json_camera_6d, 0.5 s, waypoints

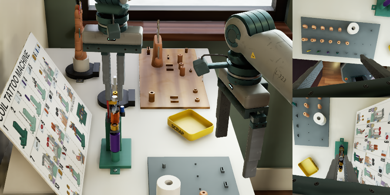R -75 -8 1151, -1 86 51, -100 -4 4, 16. L 180 107 992, -1 86 50, -26 -49 83, 128. Base. Camera 767, 1 -86 -50
{"right": {"position": [-0.075, -0.008, 1.151], "rotation": [-0.058, 0.505, -0.861, -0.998, -0.039, 0.045], "gripper": 0.016}, "left": {"position": [0.180, 0.107, 0.992], "rotation": [-0.967, 0.120, -0.226, -0.256, -0.489, 0.834], "gripper": 0.128}, "base": [0.000, 0.000, 0.000]}

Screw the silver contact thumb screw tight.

{"right": {"position": [-0.075, -0.008, 1.151], "rotation": [0.805, 0.307, -0.508, -0.593, 0.403, -0.697], "gripper": 0.016}, "left": {"position": [0.180, 0.107, 0.992], "rotation": [-0.967, 0.120, -0.226, -0.256, -0.489, 0.834], "gripper": 0.128}, "base": [0.000, 0.000, 0.000]}
